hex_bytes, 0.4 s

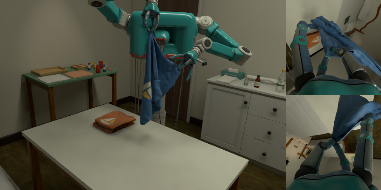R 36 67 1156, -4 90 -43, 94 -11 -31, 0, tips 0 -4 124, 83 0 119, 0 9 124, -75 0 122. L 204 269 1212, -67 59 -45, 34 -30 -89, 0, tips 0 -3 122, 76 0 122, 0 -11 127, -76 0 122. Base. Camera 655, 1 33 94, 100 -3 0

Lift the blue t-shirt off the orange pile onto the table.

80D78E8377DD812B24FFF8008008008008008008008008008008008007BF92066280BA1A8EAFFF800800800800800800800800800800800800800800800
